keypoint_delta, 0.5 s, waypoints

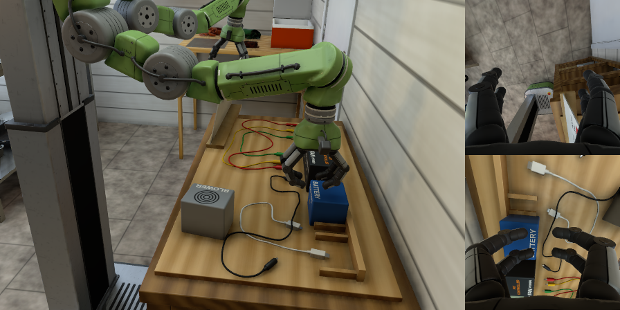R 181 425 734, 0 100 -1, -100 0 0, 35, tips 18 -28 131, 18 22 131, -18 22 131, -18 -22 131. L -3 367 1618, -12 98 15, 91 17 -37, 126, tips 18 74 147, 18 -74 147, -18 -74 147, -18 74 147. Base. Camera 535, 1 44 90, 100 -3 0

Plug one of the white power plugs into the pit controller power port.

R471498498473501475525501529t500510498i500491497m500491497r500510497 L500500500 B500500500
